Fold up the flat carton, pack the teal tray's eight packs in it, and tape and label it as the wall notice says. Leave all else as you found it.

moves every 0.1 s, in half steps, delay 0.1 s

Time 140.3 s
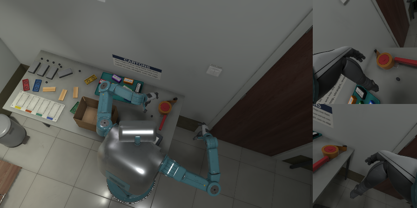C566 R600890369469594514538499592096t515488623i521606624m504606626e612877275 L518884423503599510420508440093t515507624i522399625m504400625e439868438

R526508494519484468500 L502548512526518522500
R526508494517486468500 L498552522524518522500
R526508494517486468500 L491554530522520522500
R526510496517484468500 L481560542520524524500
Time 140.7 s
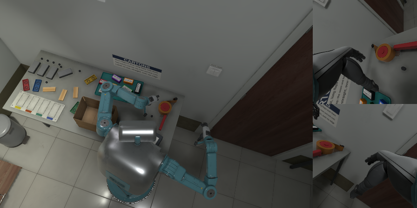C566 R607891368489596524525479594096t515488623i521606624m504606626e607884271 L517894427489595529412504452093t515507624i522399625m504400625e442869438

R526510496517484468500 L475564552516526524500
R518506496512488478500 L479546540510518516500
L490520518
R502502500500500498500
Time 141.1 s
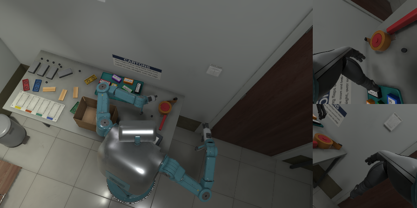C566 R611893368504594534511466593096t515488623i521606624m504606626e601892268 L513905436481590540406495466093t515507624i522399625m504400625e434872437

L500498500500500500500
hold
hold
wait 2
R498500500
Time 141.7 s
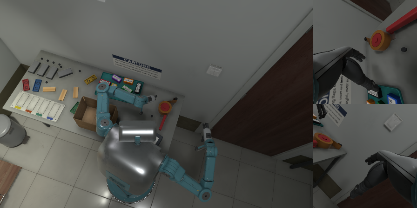C566 R612893368504594534511466593096t515488623i521606624m504606626e601892268 L512904436481590540406495466093t515507624i522399625m504400625e433872437

hold
R498500500
hold
hold
L479522536500512506500
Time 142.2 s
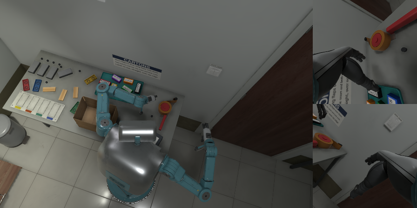C566 R611893368504594534511466593096t515488623i521606624m504606626e601892268 L513904436481590540406495466093t515507624i522399625m504400625e433872437

L459544569498524514500
L445552587494526514500
L443546587490526512500e422484481
L440536589486526508500e432478481
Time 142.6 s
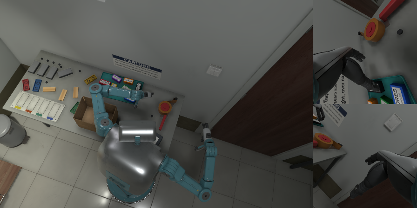C566 R611893368504594534511466593096t515488623i521606624m504606626e601892268 L504913450479589540403486481093t515507624i522399625m504400625e421871435

L438530591482526504500
L436524593480526502500
L434522593480524502500
L432516591478524502500
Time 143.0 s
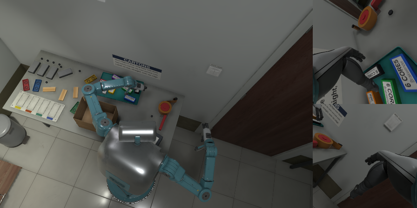C566 R611893368504594534511466593096t515488623i521606624m504606626e601892268 L491919469483593532402482502093t515507624i522399625m504400625e409868431

L433512589476524500500
L439508583478522498500
L445508577480520498500
L457506557484516498500
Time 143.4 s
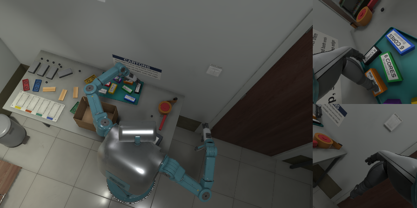C566 R611893368504594534511466593096t515488623i521606624m504606626e601892268 L477922487488598518403485521093t515507624i522399625m504400625e413868433

L478504528
hold
hold
hold
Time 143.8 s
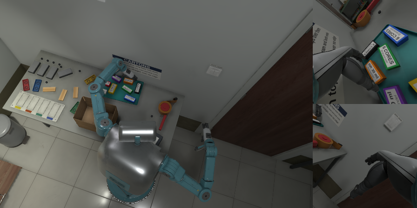C566 R611893368504594534511466593096t515488623i521606624m504606626e601892268 L473922492490599513404487527093t515507624i522399625m504400625e420869435

hold
L500528500
L498556498
L498560498
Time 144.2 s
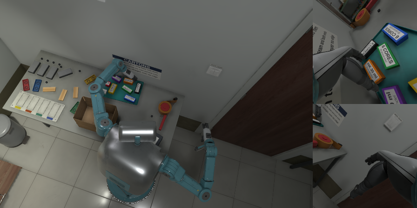C566 R611893368504594534511466593096t515488623i521606624m504606626e601892268 L473926492490599513404487526093t515507624i522399625m504400625e421870435

L500542500
L498528500t500495501i500504500m500503500
Lt501490501i500506500m500505500
Li500506500
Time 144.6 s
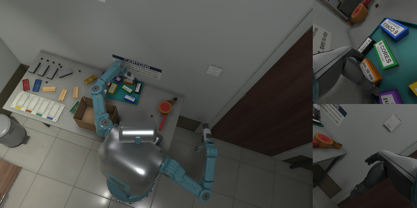C566 R612893367504594534511466593096t515488623i521606624m504606626e601892268 L474931492488598514405485526096t514514622i521403625m504402625e422873435

Lt501488502i500505500m500505500
L496522500t501489502i500506500m500505500
Li500506500m500505500
Li500506500m500505500
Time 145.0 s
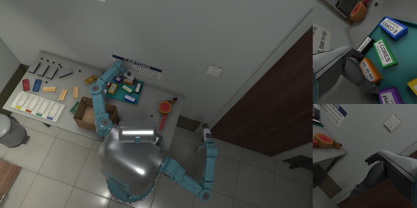C566 R611893367504594534511466593096t515488623i521606624m504606626e601892268 L473931492487598515405483525087t515511623i521409625m504407625e422872435

Li500506500m500505500
Li500506500m500505500
Li500505500m500505500
Lt500494502i500505500m500505500
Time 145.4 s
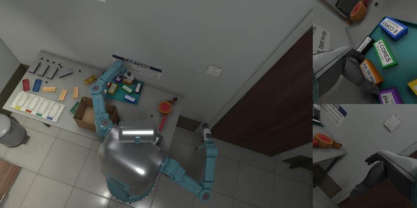C566 R611893367504594534511466593096t515488623i521606624m504606626e601892268 L473931492486598515405483525081t515511623i521416625m504413625e422872435

Li500505500m500505500
Li500505500m500505500
Lt501493502i500505500m500505500
Li499500500m500505500
